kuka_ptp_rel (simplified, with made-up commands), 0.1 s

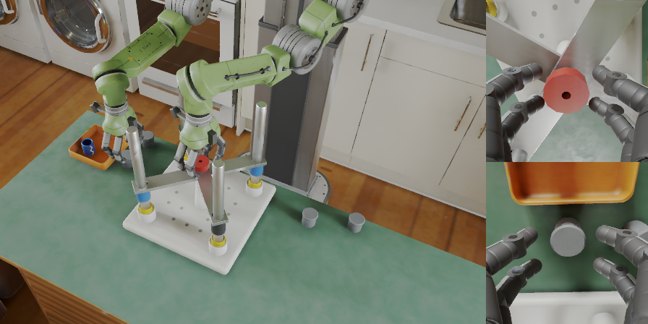R joints 10 -3 54 32 149 100 -41, 521 -276 66, 0 0 -100, -100 0 0, 55, tips 18 -35 146, 18 36 146, -18 36 146, -18 -36 147. L joints -22 25 21 60 130 134 136, 565 -1 186, 0 0 -100, -96 28 0, 47, tips 18 32 147, 18 -32 147, -18 -32 146, -18 32 146. Torso joints 848. Base. Camera 1264 419 1081, -62 -27 -74, -44 90 4

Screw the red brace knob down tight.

R: GRIP(55.7)
L: PTP_REL {A1 -0.01, A2 0.30, A3 -0.58, A4 0.32, A5 -0.24, A6 0.36, A7 5.26}
L: GRIP(47.6)
